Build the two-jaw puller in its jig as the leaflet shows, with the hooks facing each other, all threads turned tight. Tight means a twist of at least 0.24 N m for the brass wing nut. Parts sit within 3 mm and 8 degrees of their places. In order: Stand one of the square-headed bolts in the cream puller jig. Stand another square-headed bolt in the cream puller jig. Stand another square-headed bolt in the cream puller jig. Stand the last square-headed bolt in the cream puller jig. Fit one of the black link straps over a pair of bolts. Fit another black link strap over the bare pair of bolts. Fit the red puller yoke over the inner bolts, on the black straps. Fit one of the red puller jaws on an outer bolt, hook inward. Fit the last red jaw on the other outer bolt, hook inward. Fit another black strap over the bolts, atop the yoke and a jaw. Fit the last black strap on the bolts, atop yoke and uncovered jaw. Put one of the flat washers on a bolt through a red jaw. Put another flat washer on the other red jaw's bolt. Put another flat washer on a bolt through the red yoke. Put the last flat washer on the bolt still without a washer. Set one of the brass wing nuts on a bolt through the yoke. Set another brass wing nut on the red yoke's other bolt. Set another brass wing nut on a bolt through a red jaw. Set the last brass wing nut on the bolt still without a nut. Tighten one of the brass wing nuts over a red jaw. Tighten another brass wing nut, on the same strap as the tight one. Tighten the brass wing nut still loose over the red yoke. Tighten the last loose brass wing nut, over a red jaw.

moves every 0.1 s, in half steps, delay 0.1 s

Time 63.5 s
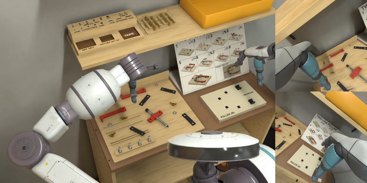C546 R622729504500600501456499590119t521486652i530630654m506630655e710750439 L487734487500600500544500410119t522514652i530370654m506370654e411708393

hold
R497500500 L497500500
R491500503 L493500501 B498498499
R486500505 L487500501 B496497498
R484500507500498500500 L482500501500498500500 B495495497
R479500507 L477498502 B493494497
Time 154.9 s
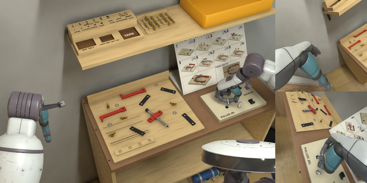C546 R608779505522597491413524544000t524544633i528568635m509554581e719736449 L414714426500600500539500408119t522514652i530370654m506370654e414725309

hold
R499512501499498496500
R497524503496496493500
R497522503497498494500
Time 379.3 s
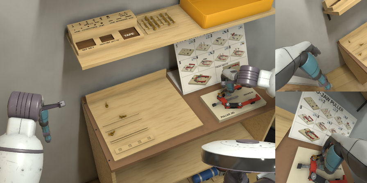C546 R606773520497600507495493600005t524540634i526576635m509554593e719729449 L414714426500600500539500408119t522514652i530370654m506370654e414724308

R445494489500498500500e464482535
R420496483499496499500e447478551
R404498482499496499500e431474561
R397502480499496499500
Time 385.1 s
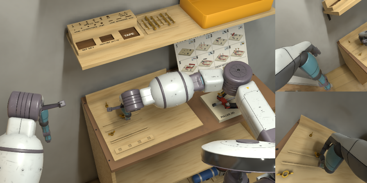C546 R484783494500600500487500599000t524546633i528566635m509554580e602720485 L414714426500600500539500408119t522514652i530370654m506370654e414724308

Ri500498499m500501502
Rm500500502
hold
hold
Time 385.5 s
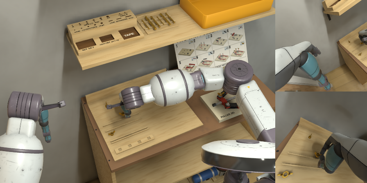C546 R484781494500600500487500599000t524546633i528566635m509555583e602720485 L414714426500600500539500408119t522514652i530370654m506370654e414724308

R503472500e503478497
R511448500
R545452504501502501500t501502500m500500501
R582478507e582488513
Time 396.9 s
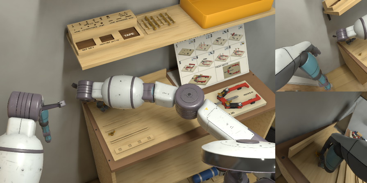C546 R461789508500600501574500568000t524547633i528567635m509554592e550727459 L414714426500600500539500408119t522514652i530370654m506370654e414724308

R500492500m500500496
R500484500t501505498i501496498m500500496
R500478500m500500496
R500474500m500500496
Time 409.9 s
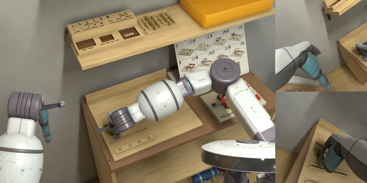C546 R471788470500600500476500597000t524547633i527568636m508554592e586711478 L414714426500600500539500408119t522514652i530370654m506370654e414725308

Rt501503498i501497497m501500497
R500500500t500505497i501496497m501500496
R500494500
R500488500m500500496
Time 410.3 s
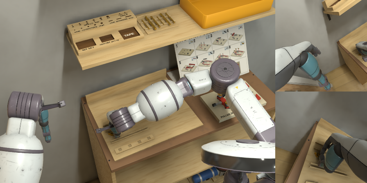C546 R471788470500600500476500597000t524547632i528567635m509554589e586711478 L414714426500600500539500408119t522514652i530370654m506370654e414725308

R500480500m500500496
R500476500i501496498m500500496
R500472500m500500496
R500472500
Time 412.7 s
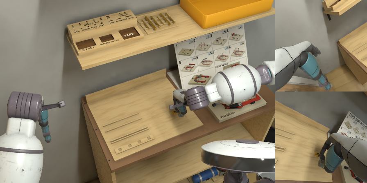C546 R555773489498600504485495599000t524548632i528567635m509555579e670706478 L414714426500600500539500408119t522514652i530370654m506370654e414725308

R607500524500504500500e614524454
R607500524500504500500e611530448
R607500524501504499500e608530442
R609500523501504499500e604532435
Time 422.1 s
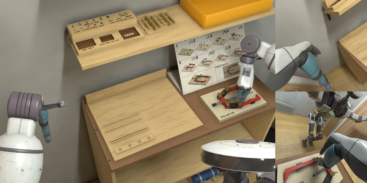C546 R623770504500600500464500407007t521539653i523577655m509554593e709723458 L414714426500600500539500408119t522514652i530370654m506370654e414724308

R501526499t500501500i500499500m499500500
R500524500t500499500m500500501
R499516501
R500508500501524499500
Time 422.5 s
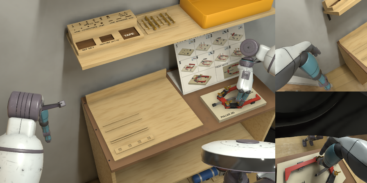C546 R623775504500600500462500407006t521539653i524576655m509554593e709724458 L414714426500600500539500408119t522514652i530370654m506370654e414724308

R501504499501568499500i500501500
R503500500501598501500
R506498500501608501500e575522416
R503498500501608501500
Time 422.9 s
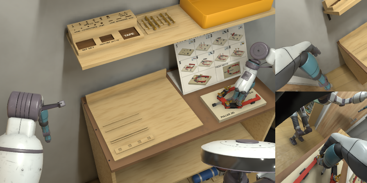C546 R624775504502600500411502454007t521539653i524578655m509555593e721728446 L414713426500600500539500408119t522514652i530370654m506370654e414724308

R500498500503604503500
R500498500503598503500
R501498499503592503500
R501498499503586503500
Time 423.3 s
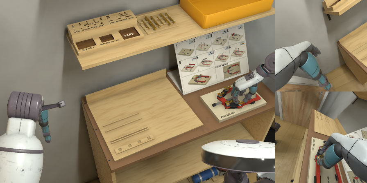C546 R623775504502600499403502523007t521538653i524578655m509555593e732733431 L414714426500600500539500408119t522514652i530370654m506370654e414724308

R500498500503582503500t501501500i500499499
R500498500503580503500
R500498500504578501500
R500498500503580500500
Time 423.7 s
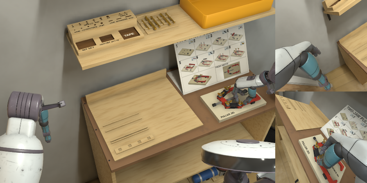C546 R624775504500600499432501573007t521538653i524577654m509555593e736735424 L414714426500600500539500408119t522514652i530370654m506370654e414724308

R499498499503580500500t501503500
R497498500503582500500t501507498i500496499m500500497
R499498501503586497500t501510497i501492498m500499496
R499498501501590496500e462470564 Le501500501
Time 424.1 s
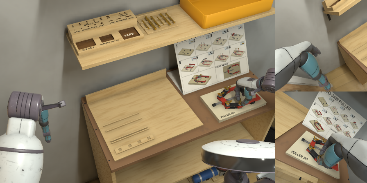C546 R624775504499600499487501599000t521543652i524573653m509554590e734734429 L414714426500600500539500408119t522514652i530370654m506370654e414724308

R497498500500596497500i501495499m500500496
R499496501501600496500t501503500m500500496e432454591
R497500500501604496500i500499500m500500496
R497498503501606496500t502500500i500501500m500500496e408452598
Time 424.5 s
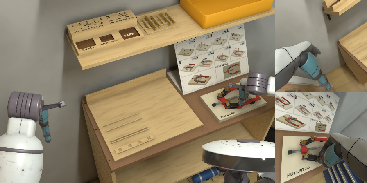C546 R623775504498600500550501587000t520545652i525571653m509554586e721726446 L414714426500600500539500408119t522514652i530370654m506370654e414724308

R497500503500578494500t501498501i499502501m500500496
R499498501500534494500t501499501m500501497
R500498500499508496500i499503501m500501500
Rt502500500m500500503
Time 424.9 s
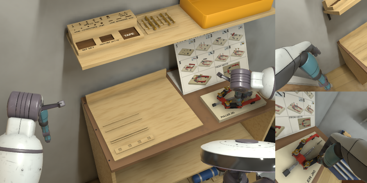C546 R623775504499600500576500565001t520543653i524574654m509555583e712722455 L414714426500600500539500408119t522514652i530370654m506370654e414725309

Rm500500504
Rt501500500m500499504
R500496500500486500500m500500504
R500490500500470500500
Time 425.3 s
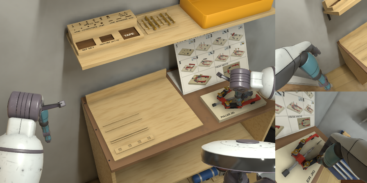C546 R623774504500600500574500568002t520543653i524575654m509554587e713722454 L414714426500600500539500408119t522514652i530370654m506370654e414725309

R503482500500462500500t501497501i500502501m500500506
R503478500501458501500t501496500m500499504
R500484500500436503500m500500503
R500494500499412501500i500501500
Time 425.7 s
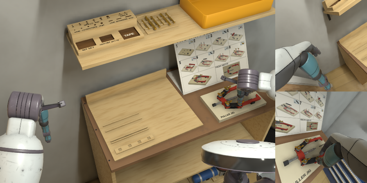C546 R623771504500600500545500589005t521539653i524577655m509554592e721725446 L414714426500600500539500408119t522514652i530370654m506370654e414725309

R501500499500404503500
R504500499501406504500
R503500500501410504500
R501500501499414504500
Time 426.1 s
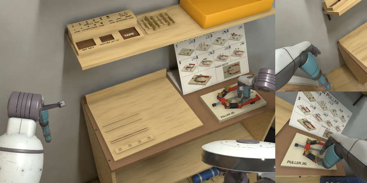C546 R623771504502600500477500597007t522539653i524577655m509554593e733732430 L414714426500600500539500408119t522514652i530370654m506370654e414725309

R501500501499418504500
R501500501500420506500
R501502501499422504500
R501500501499422504500
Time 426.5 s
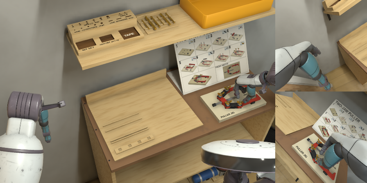C546 R623771504501600501421501561007t522539653i524577655m509554593e736735424 L414714426500600500539500408119t522514652i530370654m506370654e414725309

R500500500497420503500
R499500501497420503500
R499502501497418503500
R499502501499412501500
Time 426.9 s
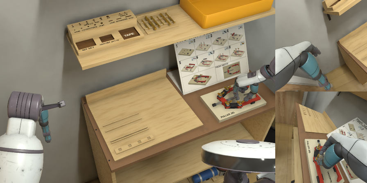C546 R623770504500600501401500513007t522539653i524577655m509554593e732733430 L414714426500600500539500408119t522514652i530370654m506370654e414725309

R500502500497406500500
R500500500496400499500
R497500500496394499500e431450584 Le501500501
R496500501496390499500
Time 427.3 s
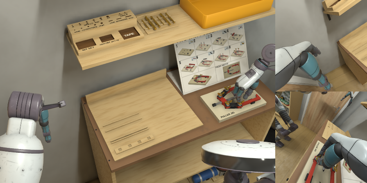C546 R624771504499600501421500438007t522539653i524577655m509554593e722730445 L414714426500600500539500408119t522514652i530370654m506370654e414725309

R497498500499388499500e420454581
R497514500497426497500 Le503494494
R500524500
R503522497
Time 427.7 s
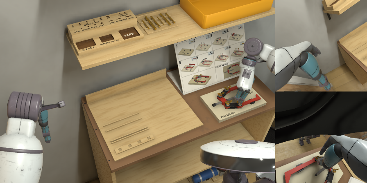C546 R623773505499600501456500410007t522539653i524577655m509554593e711724456 L413714426500600500539500408119t522514652i530370654m506370654e414724308

R503514497499504499500
R500504500499538499500
R499502501500580497500
R501500499501602499500
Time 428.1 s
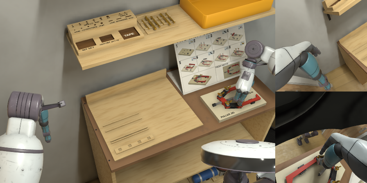C546 R623775505501600500432501426007t522539653i524577655m509554593e716727451 L413714426500600500539500408119t522514652i530370654m506370654e414724308

R504498499501606501500
R504498499503604503500
R501500499503600503500
R499498499503594503500
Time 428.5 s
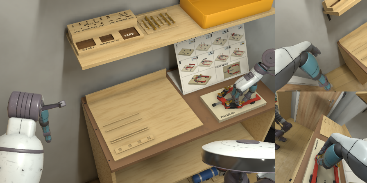C546 R623775504502600500400502502008t521538653i524578655m509554593e730732435 L414714426500600500539500408119t522514652i530370654m506370654e414724308

R499498499503586503500i499498499
R501498499503582503500
R501500499503580503500t501502500
R500500500501580501500t501502501
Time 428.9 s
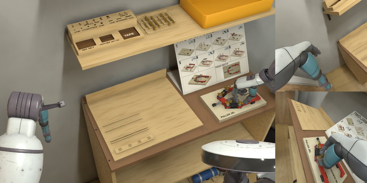C546 R624775504500600499419501559007t521538653i523577655m509554593e736735425 L414714426500600500539500408119t522514652i530370654m506370654e414724308

R499498499503580500500
R499498499503580500500
R499498499503580500500t501502500
R497500500501582499500e480482536 Le501500501
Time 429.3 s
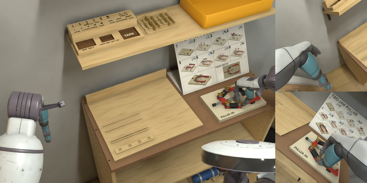C546 R623775504499600499466501594007t521539654i523577655m509554593e735735425 L414714426500600500539500408119t522514652i530370654m506370654e414724308

R499500501503586497500t501502499
R499498501503560497500
R497502500500526497500
R500500500500506497500
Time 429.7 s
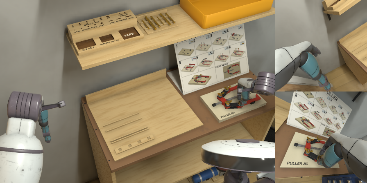C546 R623775504499600500501500600006t521539653i524577655m509554593e731732433 L413714426500600500539500408119t522514652i530370654m506370654e414724308

hold
Rt502501499i500500501
hold
R500500500500502500500
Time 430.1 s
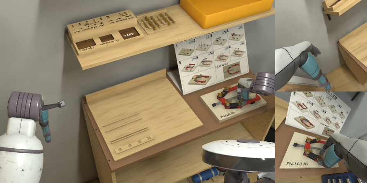C546 R623775504500600500501500600006t521539653i523577655m509554593e730732434 L414714426500600500539500408119t522514652i530370654m506370654e414724308

R500500500500506500500
R499498499500510500500i500500499
R499498499500510500500
R500500500500530500500
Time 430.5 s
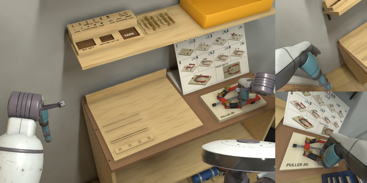C546 R623775504500600500507500600006t521539653i524577655m509554593e729732435 L414714426500600500539500408119t522514652i530370654m506370654e414724308

R500500500500566500500t502501501
R497500500500592497500e431476592
R496500501499604496500
R496500501499586496500t501501500e425470578 Le500502500
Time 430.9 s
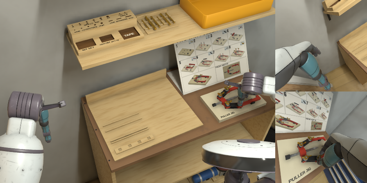C546 R623775504498600500562501578006t522539654i524577655m509554593e717728450 L414714426500600500539500408119t522514652i530370654m506370654e414724308

R499500501500546494500
hold
hold
hold
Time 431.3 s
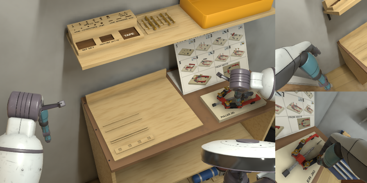C546 R623775504500600501576500564007t522539654i524577655m509554593e712725455 L414714426500600500539500408119t522514652i530370654m506370654e414724308

R500496500500484500500
R500490500499468501500t501501499
R501482499499462501500
R501478499500456500500t500501499
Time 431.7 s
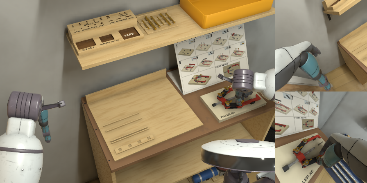C546 R623773504500600500563500578006t522540653i524577655m509554593e716726452 L414714426500600500539500408119t522514652i530370654m506370654e414724308

R500486500500434500500t499499500
R500496500500410503500
R503500500500402503500
R504500499500402503500
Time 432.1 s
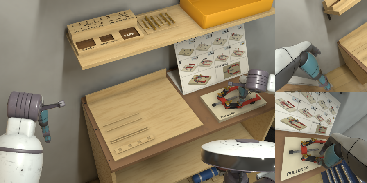C546 R623771504502600499509500600006t522539653i524577655m509554593e728731437 L414714426500600500539500408119t522514652i530370654m506370654e414724308

R501498499500408506500
R501500501500414506500
R501500501500418506500
R501500501499420504500
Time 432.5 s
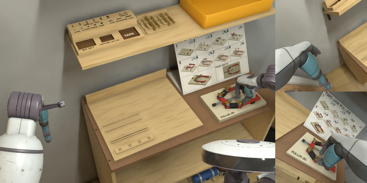C546 R623771504502600500446501584006t522539653i524577655m509554593e735734425 L414714426500600500539500408119t522514652i530370654m506370654e414724308

R501500501499422504500
R501502501499422504500
R501502501497420503500
R499500501497420503500
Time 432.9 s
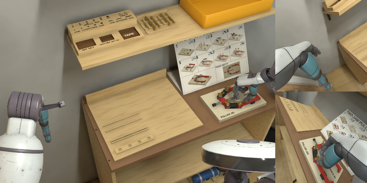C546 R624771504501600501408501539006t522539653i524577655m509554593e735734426 L414714426500600500539500408119t522514652i530370654m506370654e414724308

R499500501497418503500
R500502500496410501500
R499500501497404500500
R497500500496398499500
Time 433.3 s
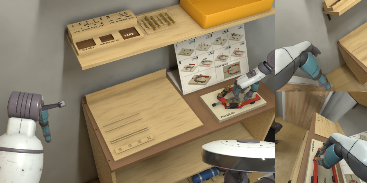C546 R624770504499600502403500475006t522539653i524577655m509554593e727733438 L414714426500600500539500408119t522514652i530370654m506370654e414724308

R497502500496394499500
R497500500497390497500e425452584 Le501500501
R497504500497400497500
R500510497497428497500
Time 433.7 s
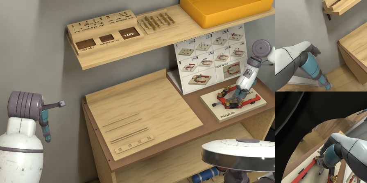C546 R623771504498600501453500412006t522539653i524577655m509554593e714729454 L414714426500600500539500408119t522514652i530370654m506370654e414724308

R499524499
R503522500
R501512501500510497500
R500504500501548499500e532500469
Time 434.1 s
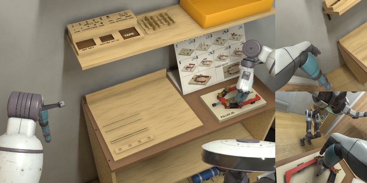C546 R623775504500600500450500413006t522539653i524577655m509554593e712729456 L414714426500600500539500408119t522514652i530370654m506370654e414724308

R499500499501586499500
R503498497500604500500
R504498499501606501500
R503498500503602503500
